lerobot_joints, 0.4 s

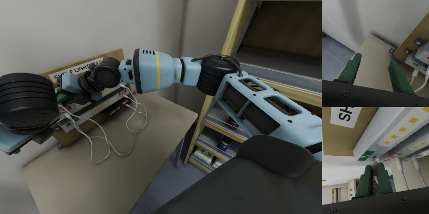R joints 119 18 -90 85 95 -28 -120, 601 118 251, 33 83 -46, 28 -55 -79, 10. L joints 150 24 -119 113 84 -97 -53, 506 203 220, 39 55 -74, 74 -67 -11, 52. Torso joints 411. Base. Camera 185 -39 502, 65 -34 -68, -47 -88 0
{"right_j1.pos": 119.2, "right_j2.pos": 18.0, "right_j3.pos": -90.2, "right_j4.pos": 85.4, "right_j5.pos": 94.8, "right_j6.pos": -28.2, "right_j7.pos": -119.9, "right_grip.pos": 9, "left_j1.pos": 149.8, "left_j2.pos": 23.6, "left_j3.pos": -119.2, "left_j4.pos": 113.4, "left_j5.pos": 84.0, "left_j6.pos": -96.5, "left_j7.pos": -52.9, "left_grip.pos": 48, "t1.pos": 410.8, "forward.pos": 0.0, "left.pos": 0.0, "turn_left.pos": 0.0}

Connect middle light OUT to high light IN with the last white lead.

{"right_j1.pos": 117.3, "right_j2.pos": 14.8, "right_j3.pos": -87.8, "right_j4.pos": 79.0, "right_j5.pos": 98.2, "right_j6.pos": -30.3, "right_j7.pos": -126.0, "right_grip.pos": 0, "left_j1.pos": 149.6, "left_j2.pos": 23.7, "left_j3.pos": -119.3, "left_j4.pos": 113.2, "left_j5.pos": 83.9, "left_j6.pos": -96.4, "left_j7.pos": -53.2, "left_grip.pos": 48, "t1.pos": 410.4, "forward.pos": -0.1, "left.pos": 0.0, "turn_left.pos": 0.0}
